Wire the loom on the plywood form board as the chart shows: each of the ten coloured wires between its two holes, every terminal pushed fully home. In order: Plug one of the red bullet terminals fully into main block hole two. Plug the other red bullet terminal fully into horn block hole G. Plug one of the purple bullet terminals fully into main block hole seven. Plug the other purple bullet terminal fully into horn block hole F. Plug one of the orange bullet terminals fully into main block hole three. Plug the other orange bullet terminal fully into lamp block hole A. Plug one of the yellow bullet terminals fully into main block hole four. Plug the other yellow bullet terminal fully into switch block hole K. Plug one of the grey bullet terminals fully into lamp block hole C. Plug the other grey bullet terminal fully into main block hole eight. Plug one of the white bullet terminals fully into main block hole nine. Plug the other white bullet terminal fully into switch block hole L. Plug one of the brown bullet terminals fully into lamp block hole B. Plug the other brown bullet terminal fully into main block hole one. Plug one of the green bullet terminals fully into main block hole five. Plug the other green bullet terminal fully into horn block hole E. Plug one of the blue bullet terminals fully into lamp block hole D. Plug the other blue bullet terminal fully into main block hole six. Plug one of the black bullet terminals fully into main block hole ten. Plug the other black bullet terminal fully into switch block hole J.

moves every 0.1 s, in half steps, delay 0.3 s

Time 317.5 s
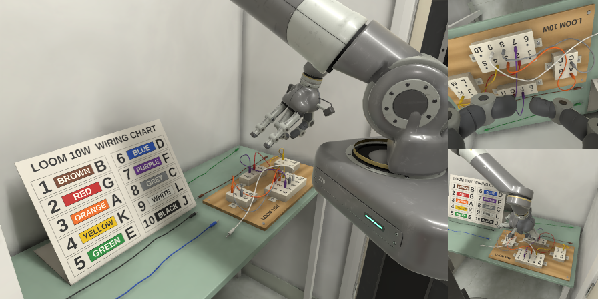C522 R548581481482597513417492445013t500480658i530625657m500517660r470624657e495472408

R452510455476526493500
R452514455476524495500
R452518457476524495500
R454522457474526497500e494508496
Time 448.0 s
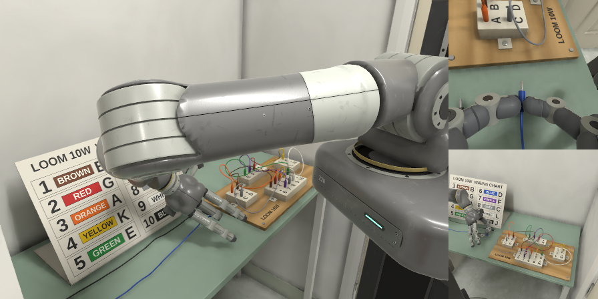C522 R492625444558573536563488423001t500485658i530595676m500510660r470600675e478526337

R546494469487518521500r500498500
R558484463484520527500t500506497m500491496r500498501
R560476465484520527500t500507496m500490495
R560466473485522525500m500491495r500499501
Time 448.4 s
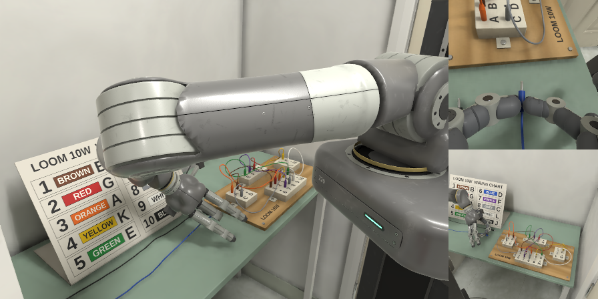C522 R495625441556577531560489421001t500485658i530595676m500510660r470596676e478519338

R559458483485522525500m500490494r500499500
R554450493486522527500t500508495m500488493
R550444499488520527500t500509495m500486492e519408561
R546442509488520527500t500510494m500485491e524412569
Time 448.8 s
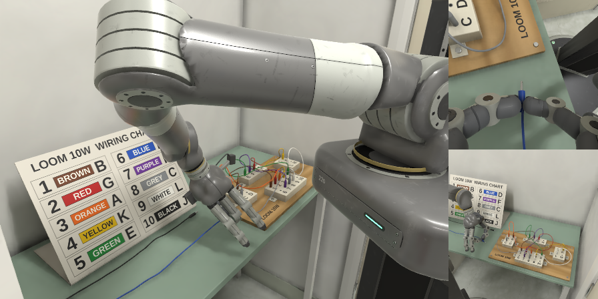C522 R508620434543589514549490413001t500485658i530595676m500510661r470595677e479497346

R541440516490520527500t500509494m500486492e532412578
R537438524490520527500t500510494m500485491
R534438528490520527500m500486492
R530440534492520528500t500508495m500488493
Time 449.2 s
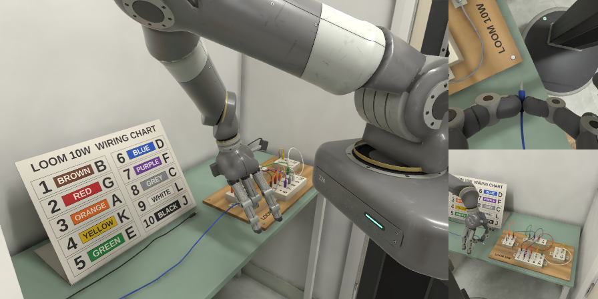C522 R518607435524597501537492407001t500485658i530595676m500510661r470594676e484477361

R526442540494520528500i500499501m500489494r500499500
R521446547494520528500t500505497m500492496
R517450553496520528500i500499500
R511458561496520528500r500501500
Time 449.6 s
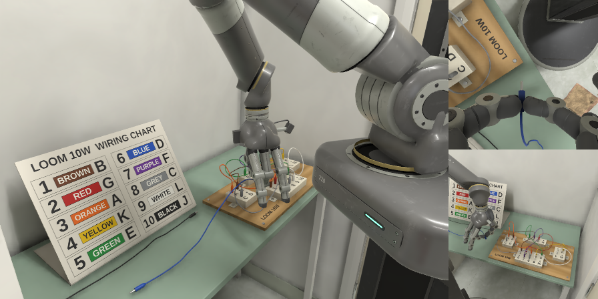C522 R525594441501600493524493403001t500486658i530594676m500510661r470594676e495461378

R506472564498520530500i500501500
R502494568500520530500
R496514568500518530500t500507496i500501500m500490495e537514596
R489536559502518530500t500508495m500489493e528530598
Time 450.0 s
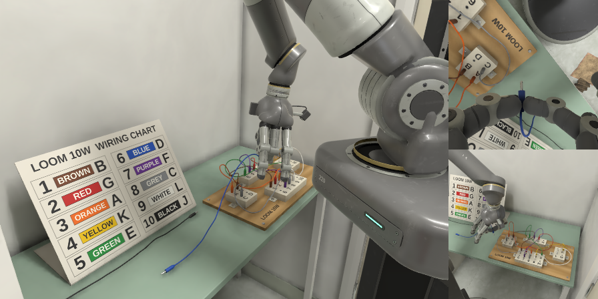C522 R527584453479597491511493401001t500485658i530593677m500510661r470594676e507453396

R485554549502520530500t500509494m500487492
R486564537504520530500t500510494m500485491
R486568527506520530500t500511493m500484490
R487572521506520530500m500483489
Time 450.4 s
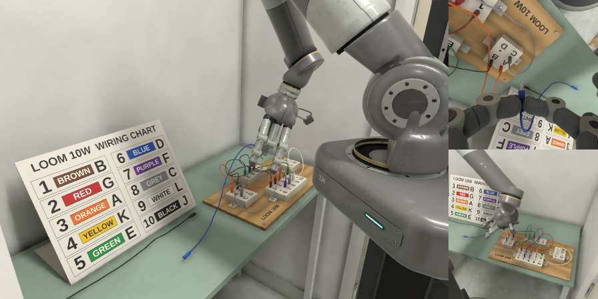C522 R525588467457590496498494400001t500486658i530594677m500510661r470594676e514458417

R487572515506518530500
R487568511508518531500
R490556507508518527500
R494534502505512516500
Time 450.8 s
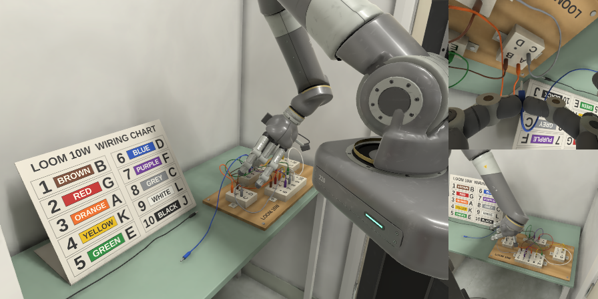C522 R522603474438578506484495401001t500486658i530595677m500510661r470594676e522470437

hold
Rt500510494m500485491
R498502496500500500500t500507496i500499500m500490494r500499500
Rt500505496m500492495
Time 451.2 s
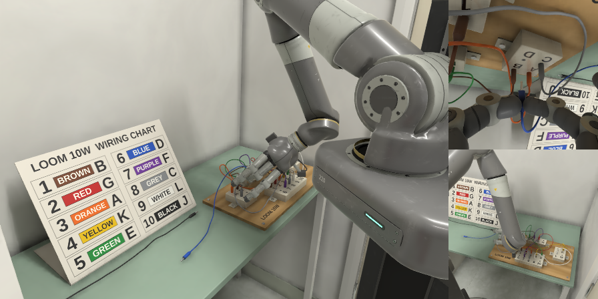C522 R520612476427567517475497403001t500486658i530595677m500510661r470594676e528479447

R500500498
Rr500501500
R500502498i500501500
R500512500498500502500
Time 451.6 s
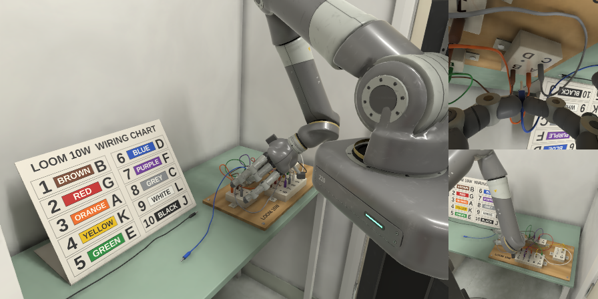C522 R520612476427566517475497403001t500486658i530593677m500510661r470593676e528479447

R500522500498500504500
R502528500498500504500
R502528498498500504500
R500520498
